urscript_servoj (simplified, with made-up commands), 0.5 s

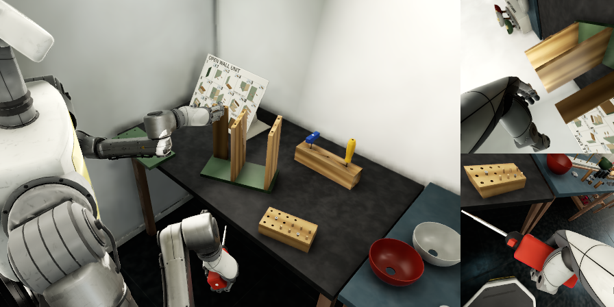R joints 15 27 -62 127 12 -110 107, 373 -87 827, -30 25 -92, 76 -52 -40, 0, tips 17 41 129, 24 57 131, 6 49 131, -11 57 130. L joints -2 39 -21 125 -36 -57 -16, 564 413 1068, 58 80 -15, -81 59 1, 76, tips 11 -5 134, 25 -97 135, 7 -97 135, -11 -97 132. Torso joints 822. Base. Camera 162 -642 1736, 34 72 -61, 91 -42 0
right: servoj([0.2569, 0.4752, -1.0863, 2.2215, 0.2083, -1.9129, 1.8626])
right: rq_move(255)
right: set_thumb([0.017, 0.041, 0.129])
right: set_index([0.024, 0.057, 0.131])
right: set_middle([0.006, 0.049, 0.131])
right: set_ring([-0.011, 0.057, 0.130])
left: servoj([-0.0410, 0.6867, -0.3714, 2.1867, -0.6285, -0.9946, -0.2747])
left: rq_move(68)
left: set_thumb([0.011, -0.005, 0.134])
left: set_index([0.025, -0.097, 0.135])
left: set_middle([0.007, -0.097, 0.135])
left: set_ring([-0.011, -0.097, 0.132])
set_torso([0.822])
set_base([0.000, 0.000, 0.0000])

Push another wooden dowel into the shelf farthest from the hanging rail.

right: servoj([0.2582, 0.4722, -1.0891, 2.2229, 0.2046, -1.9170, 1.8645])
right: set_thumb([0.012, 0.061, 0.122])
right: set_index([0.022, 0.046, 0.127])
right: set_middle([0.006, 0.049, 0.130])
right: set_ring([-0.011, 0.055, 0.129])
left: servoj([-0.0450, 0.6882, -0.3677, 2.1856, -0.6284, -0.9898, -0.2713])
left: rq_move(69)
left: set_thumb([0.011, -0.004, 0.134])
left: set_ring([-0.011, -0.097, 0.131])
set_base([0.018, -0.097, 0.0807])
